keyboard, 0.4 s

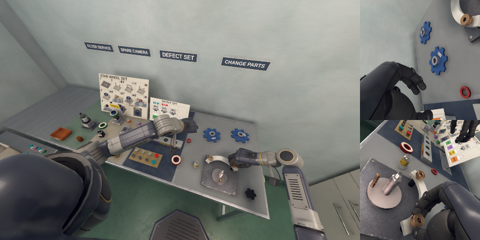R 291 628 260, -11 99 6, -86 -12 50, 16, tips 10 30 123, 24 60 125, 7 63 126, -10 41 57, -22 41 51. L 38 523 412, -8 82 56, -99 0 -14, 35, tips 15 -22 125, 24 -72 125, 7 -72 125, -10 -40 66, -21 -39 60. Base. Camera 1576, 0 73 68, 100 0 0

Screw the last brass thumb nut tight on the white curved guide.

R> e13 x15 thumb 3 0 0 middle -1 1 0 ring -1 2 -1
